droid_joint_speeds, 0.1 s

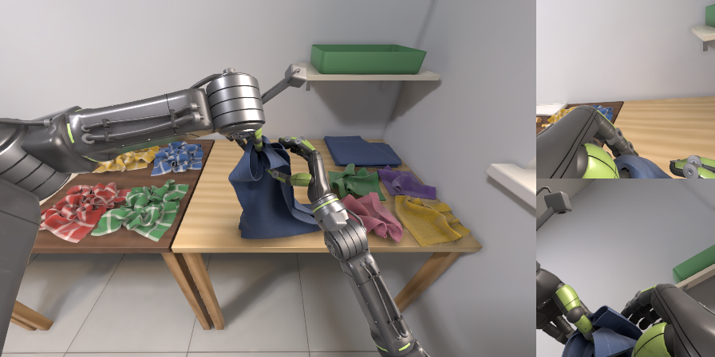R joints 18 11 -22 120 4 -15 71, 514 -24 1065, 53 85 5, 62 -43 66, 53, tips 15 12 124, 21 80 125, 4 80 125, -13 81 122, -27 82 109. L joints 104 23 -81 106 50 -97 113, 544 29 1084, 40 -26 -88, -84 -49 -23, 2, tips 13 -30 123, 21 -47 124, 7 -48 126, -12 -47 122, -28 -89 109. Torso joints 336. Base. Head 0 38. Camera 109 0 1317, 79 0 -62, 0 -100 0

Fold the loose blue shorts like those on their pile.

[0.00, 0.00, 0.00, 0.00, 0.00, 0.00, 0.00, 0.53, 0.000, 0.012, 0.000, 0.000, -0.014, 0.000, 0.000, -0.015, 0.000, 0.000, -0.014, 0.000, 0.000, -0.018, 0.002, 0.00, 0.00, 0.00, 0.00, 0.00, 0.00, 0.00, 1.00, 0.000, 0.000, 0.000, 0.000, 0.000, 0.000, 0.000, 0.000, 0.000, 0.000, 0.000, 0.000, 0.000, 0.000, 0.000, 0.000, 0.000, 0.000, 0.00, 0.00, 0.00]
